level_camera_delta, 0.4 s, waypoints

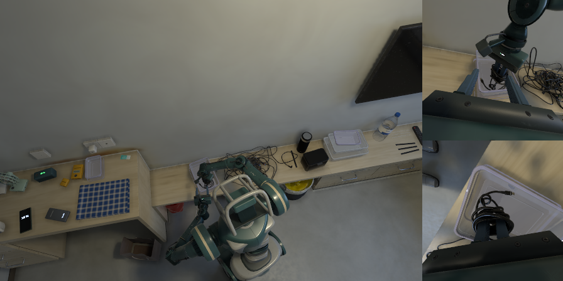R -164 1921 780, 1 100 0, -87 1 49, 14. L -188 1827 679, -9 36 93, 100 0 10, 60. Base. Camera 1998, -6 86 50, 100 7 0

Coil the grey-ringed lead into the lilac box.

R498518502500440501486 L525531519515497501500
